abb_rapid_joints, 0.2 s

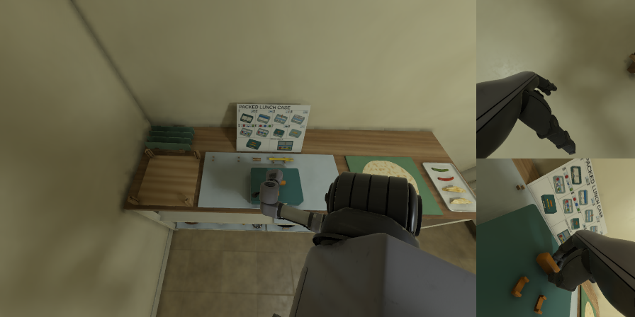R joints -31 12 102 -37 -79 69, 180 -465 113, -37 -26 -89, 48 -88 6, 12, tips 12 32 124, 22 59 126, 5 59 125, -12 43 55, -28 40 51. L joints -32 7 139 153 41 -159, 386 238 297, 52 30 -80, -83 -7 -56, 96, tips 15 12 123, 26 -105 124, 5 -106 125, -16 -106 122, -40 -102 103. Torso joints 795. Base. Camera 191 -60 953, 23 -45 -86, -89 -46 0
T_ROB_R: MoveAbsJ [-31.3,12.2,102.0,-37.4,-79.3,69.1], vmax, fine, tool0;
T_ROB_R: g_MoveTo 12.4;
T_ROB_R: Set_thumb [12.3,31.9,124.0];
T_ROB_R: Set_index [21.5,59.3,126.0];
T_ROB_R: Set_middle [5.0,59.3,125.2];
T_ROB_R: Set_ring [-11.8,42.8,55.3];
T_ROB_R: Set_little [-27.7,39.9,51.0];
T_ROB_L: MoveAbsJ [-31.5,7.4,138.7,152.6,41.2,-158.6], vmax, fine, tool0;
T_ROB_L: g_MoveTo 96.0;
T_ROB_L: Set_thumb [15.0,12.0,123.1];
T_ROB_L: Set_index [25.9,-105.4,124.4];
T_ROB_L: Set_middle [5.0,-106.2,125.3];
T_ROB_L: Set_ring [-16.1,-106.3,121.7];
T_ROB_L: Set_little [-39.7,-102.0,103.2];
Set_torso [795.1];
Set_base [0.0,0.0,0.0];

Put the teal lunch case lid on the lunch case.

T_ROB_R: MoveAbsJ [-31.5,12.3,102.0,-37.3,-79.2,69.2], vmax, fine, tool0;
T_ROB_R: g_MoveTo 13.2;
T_ROB_R: Set_thumb [12.2,31.4,123.9];
T_ROB_R: Set_index [21.5,60.0,125.8];
T_ROB_R: Set_middle [5.0,60.1,125.1];
T_ROB_R: Set_ring [-11.6,42.4,55.6];
T_ROB_R: Set_little [-27.5,40.0,50.9];
T_ROB_L: MoveAbsJ [-31.6,7.4,138.6,152.6,41.1,-158.7], vmax, fine, tool0;
Set_base [-0.2,0.0,0.0];
